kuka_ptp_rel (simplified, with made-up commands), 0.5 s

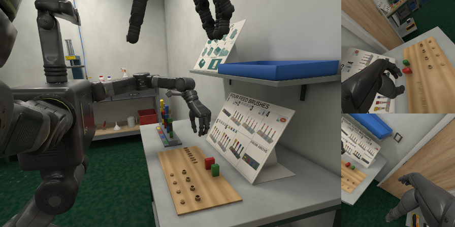R joints 152 72 -84 94 -82 115 -156, 325 -424 498, 0 0 -100, 100 -1 0, 96, tips 15 -12 123, 21 106 124, 4 106 125, -13 107 122, -28 104 102. L joints 99 31 -94 89 104 -53 -16, 519 26 149, -1 0 -100, -34 94 0, 26, tips 15 -26 124, 24 -67 126, 7 -68 125, -10 -40 66, -21 -39 59. Torso joints 254. Base. Camera 255 -701 462, 19 94 -28, 97 -22 -7

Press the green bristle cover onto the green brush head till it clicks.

R: PTP_REL {A1 -0.16, A2 0.11, A3 -0.07, A4 0.35, A5 0.05, A6 -0.16, A7 0.20}
L: PTP_REL {A1 -7.76, A2 -20.59, A3 3.72, A4 -23.91, A5 4.87, A6 -5.23, A7 -21.53}
L: GRIP(26.4)
SET_torso({t1 1.5})
